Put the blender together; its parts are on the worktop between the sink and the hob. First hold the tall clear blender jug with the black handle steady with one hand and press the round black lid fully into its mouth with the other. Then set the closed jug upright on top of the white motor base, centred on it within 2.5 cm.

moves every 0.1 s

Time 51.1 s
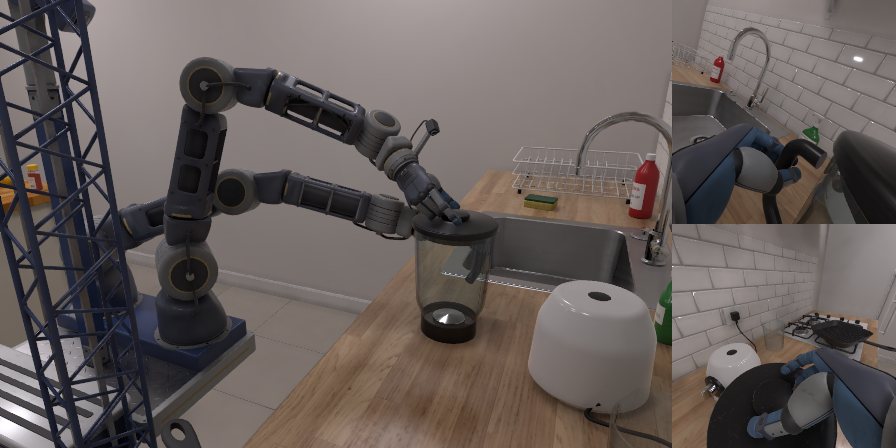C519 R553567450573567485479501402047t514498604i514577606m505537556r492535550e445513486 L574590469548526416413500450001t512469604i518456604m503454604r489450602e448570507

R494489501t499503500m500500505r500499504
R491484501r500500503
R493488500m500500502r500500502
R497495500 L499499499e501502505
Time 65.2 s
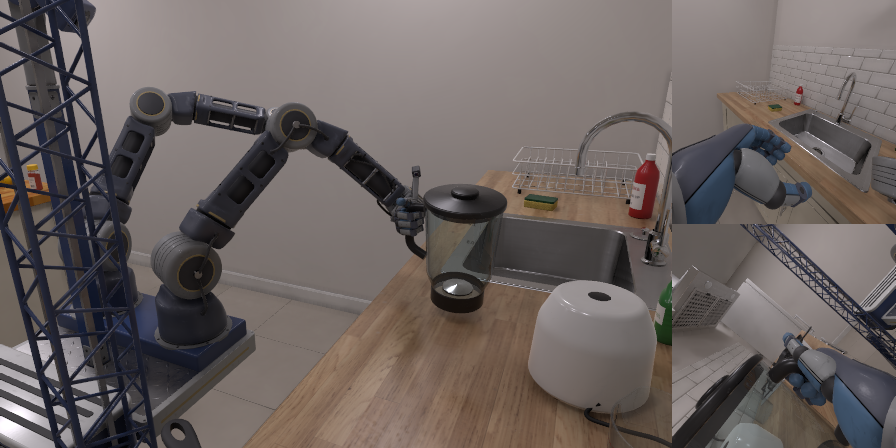C519 R548573470555481419419508442000t551582566i518539562m504538556r490539555e478537515 L509567576555553435424500435043t513489604i518433605m503433605r490432602e386533566

R513458472499500498500i500500496m500500497r500500498
R514459470t497501499m500501497r500500498
R515461470i501500496m500501497r500500498
R515464469i501500496m500501497r500500498
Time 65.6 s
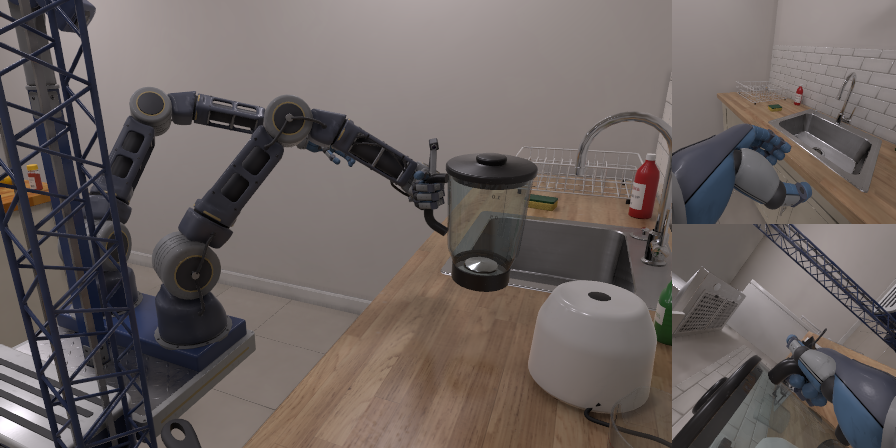C519 R554556457555480419418508443000t546584565i518538561m504537554r490539554e477533508 L509567576555553435424500435043t513489604i518433605m503433605r490432602e386533567

R516465467i501500496m500501497r500500498
R517467465i500500496m500501497r500500498
R517470464i500500495m500501497r500500498
R518474462m500501497r500500498
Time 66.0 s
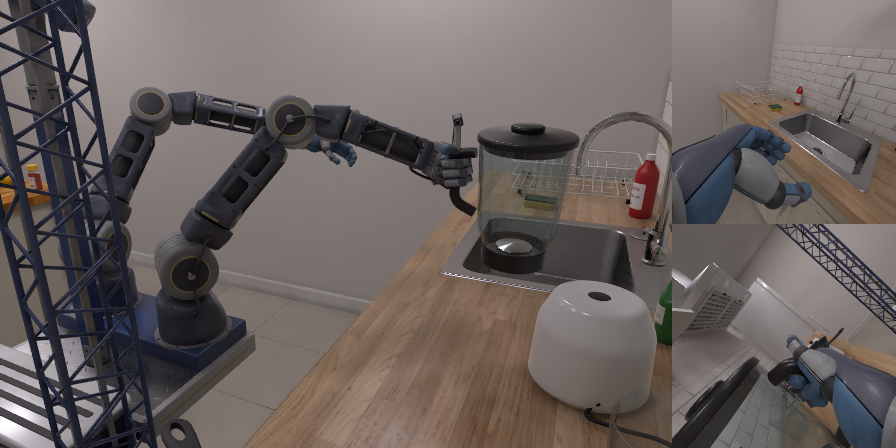C519 R562543442555480419418508443000t546584565i518536560m504536552r490538553e480533501 L509567576555553435424500435043t513489604i518433605m503433605r490432602e386533567

R519478460m500501497
R520483460i501501495m500501497r500500498
R519488461m500501497r500501498
R518493463i500501496m500501497r500501497
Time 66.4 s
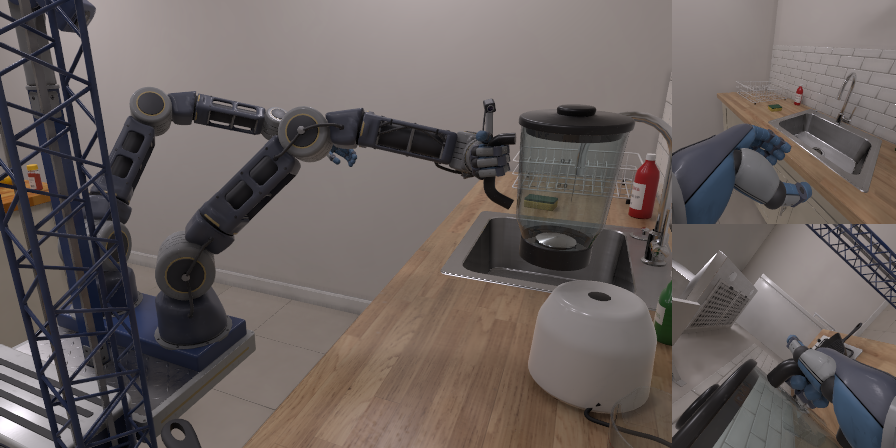C519 R572536425555480419418508443000t546584565i519535558m504535551r490537552e489539492 L509567576555553435424500435043t513489604i518433605m503433605r490432602e386533567

R516497466i500501496m500501497
R514500472m500501497
R511502477i501501496m500501497r500501498
R508503481i501501496m500501497
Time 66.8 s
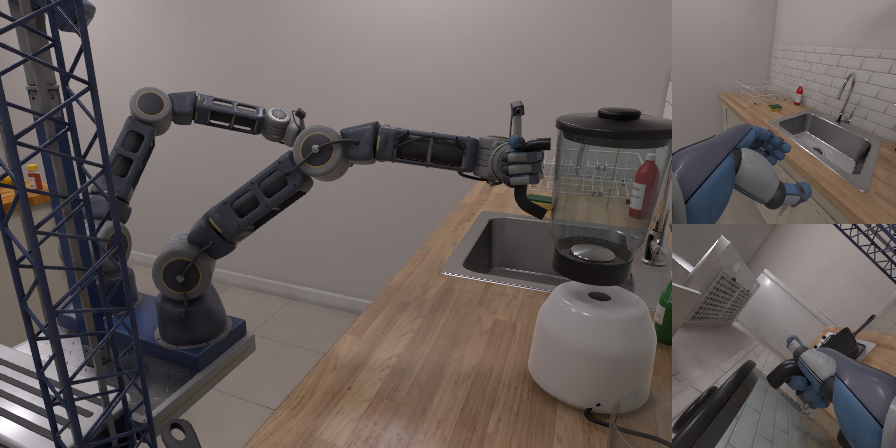C519 R579536413555480419418508443000t546584565i518535557m504535550r490537551e496547484 L509567576555553435424500435043t513489604i518433605m503433605r490432602e386533567

R505502486r500501498
R503500491i500501496m500501497
hold
Ri501501496m500501497r500501498
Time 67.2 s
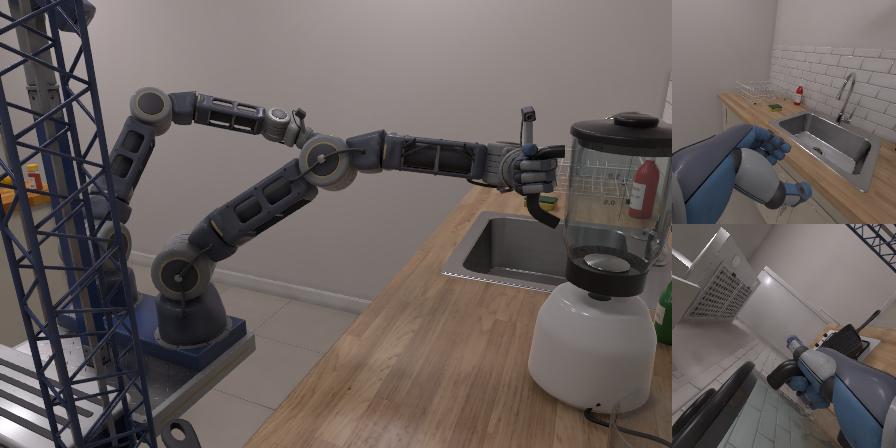C519 R581538408555480419419508443000t546584565i518534556m504534548r490536551e499550481 L509567576555553435424500435043t513489604i518433605m503433605r490432602e386533567

R498497500i501501495
Rm501501497
R498497499500500497500r500501497
R499498500i501501495
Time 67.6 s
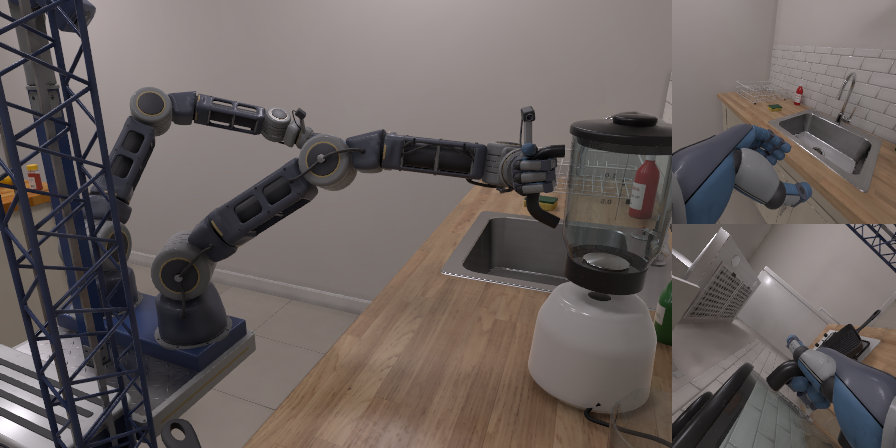C519 R581538409555480419419508442000t546584565i518533555m504534547r490536550e498550481 L509567576555553435424500435043t513489604i518433605m503433605r490432602e386533567

R499501501500500498500
R500505502499500499500r500501497
R500508502499500500500m500502498
R500509502i500502495
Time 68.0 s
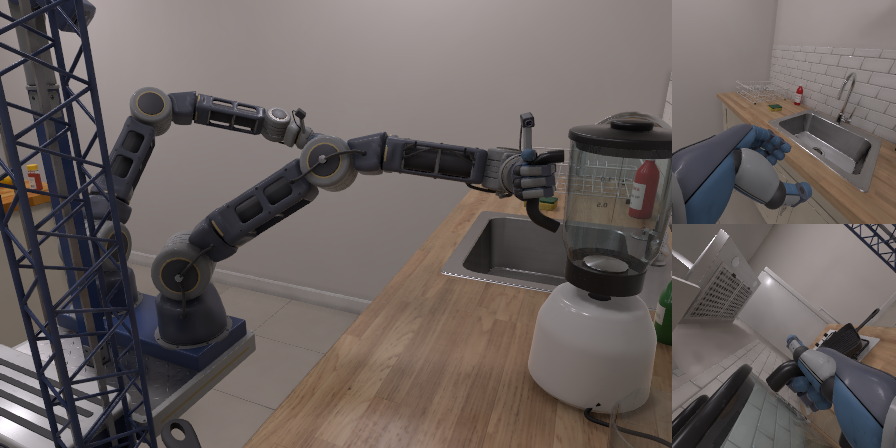C519 R581541410555479419419507442000t546584565i518532554m505533547r490535548e499551482 L509567576555553435424500435043t513489604i518433605m503433605r490432602e386533567

R499508501
R499506500
R499504499i501502496
R499502499r500501497
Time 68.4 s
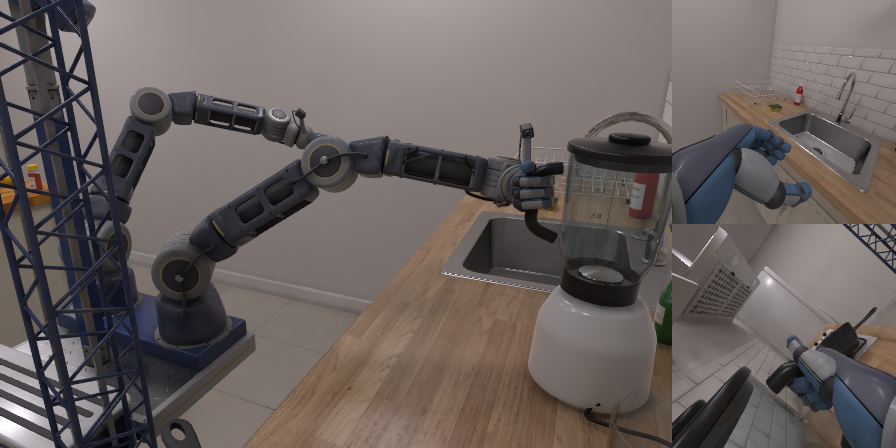C519 R582545410556479419419506442000t546584565i518532553m504533546r490535548e499551483 L509567576555553435424500435043t513489604i518433605m503433605r490432602e386533567

R498501499
R498500499
hold
hold
R499500500500500500500t499501500i501502500m500500501r500500501
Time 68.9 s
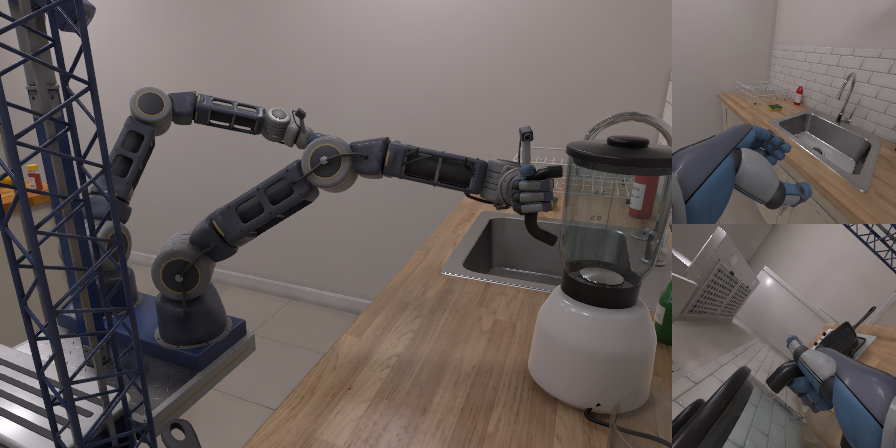C519 R581546410555479419419507442000t546584565i518531552m504533546r490534547e499551483 L509567576555553435424500435043t513489604i518433605m503433605r490432602e386533567

R499501500t502499501i500507517m500503520r500503519
Rt506498501i501525532m500519540r499521537
Rt508497502i501534531m500536542r499531536
Ri502534518m500535526r499530521
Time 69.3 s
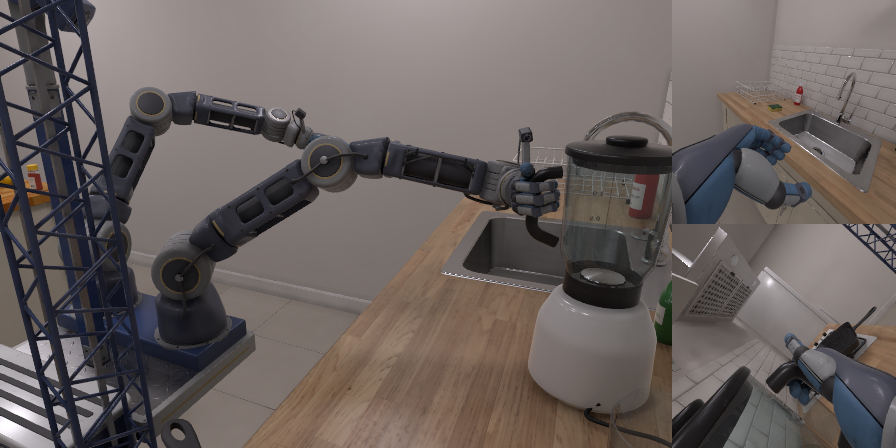C519 R581546410556479420419506442000t551582567i519551583m504548584r490549582e499551483 L509567576555553435424500435043t513489604i518433605m503433605r490432602e386533567

R498500499i501516505m500519508r499516506
R497500499i500505501m500509502
R495500498
R488501497
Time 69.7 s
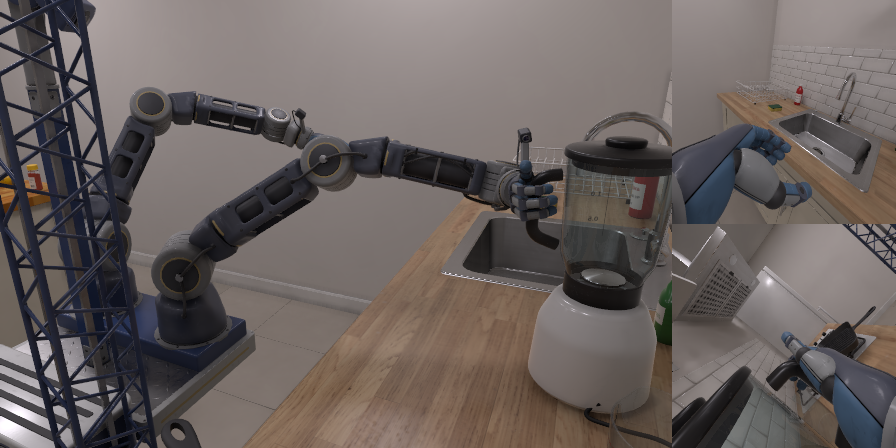C519 R581546410555479419419506442000t554581567i519568588m504570593r489565588e499551483 L509567576555553435424500435043t513489604i518433605m503433605r490432602e386533567

R480501497t500499500
R471503505
R465506515
R465508527
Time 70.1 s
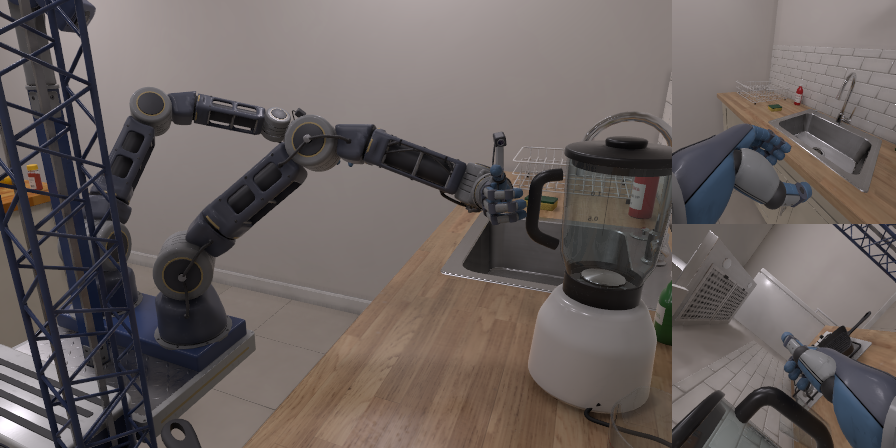C519 R569548413556479420419506442000t554580567i519568588m504570594r489565588e490540489 L509567576555553435424500435043t513489604i518433605m503433605r490432602e386533567

R467507535
R471500536
R476493531
R482491524
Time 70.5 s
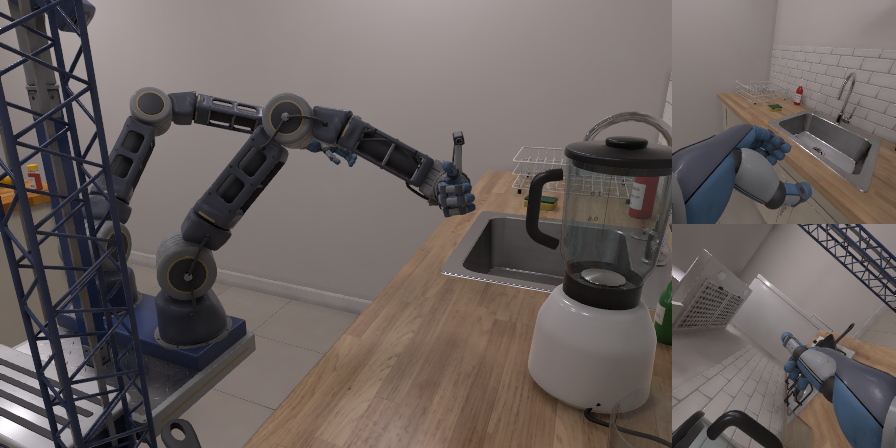C519 R557549428556479420419506442000t554580567i519568588m504570594r489565588e479531496 L509567576555553435424500435043t513489604i518433605m503433605r490432602e386533567

R487493518 L499499499
R492496509
R497498502
hold
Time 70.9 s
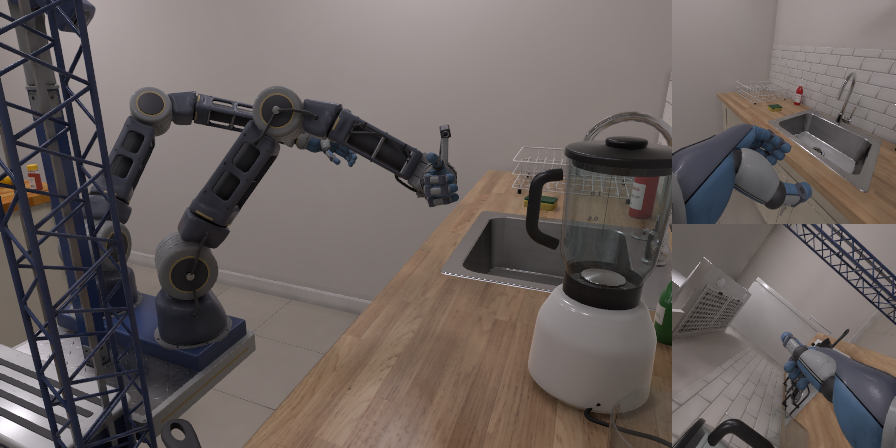C519 R553547433556479419419506442000t554580567i519568588m504570594r489565588e475528498 L509567576555553435424500435043t513489604i518433605m503433605r490432602e386533567

hold
hold
R499499499
hold
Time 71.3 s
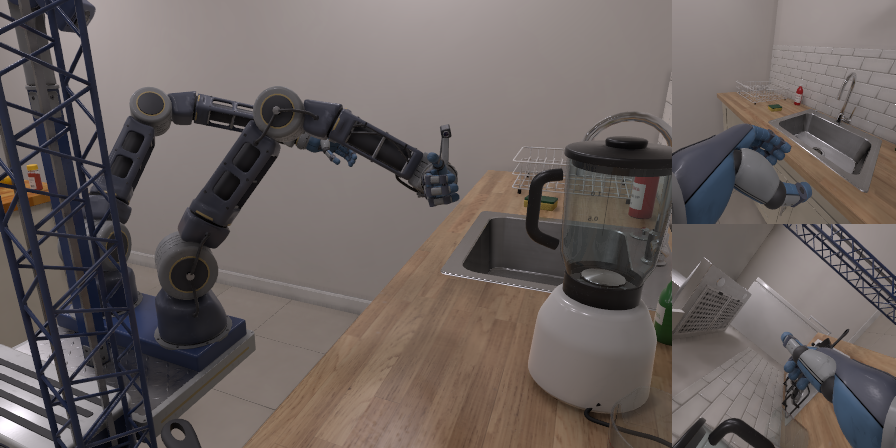C519 R553547433555479419419506442000t554580567i519568588m504570594r489565588e475529498 L509567576555553435424500435043t513489604i518433605m503433605r490432602e386533567

hold
hold
hold
hold
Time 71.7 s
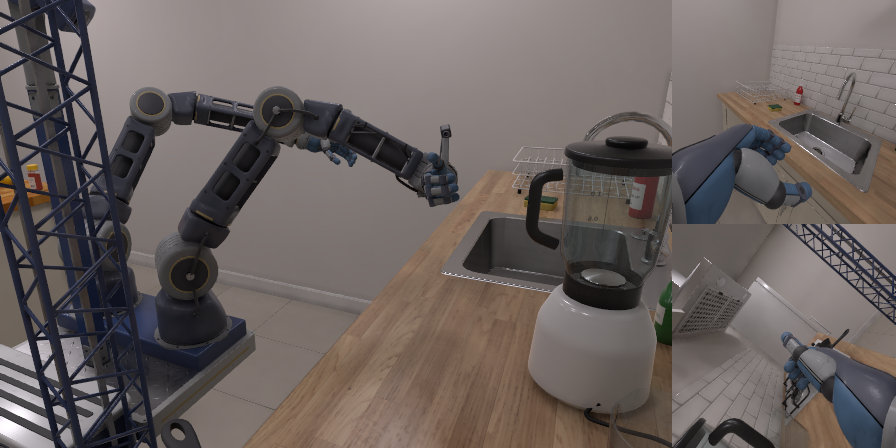C519 R553547433555479419419506442000t554580567i519568588m504570594r489565588e475529498 L509567576555553435424500435043t513489604i518433605m503433605r490432602e386533567

hold
hold
hold
hold
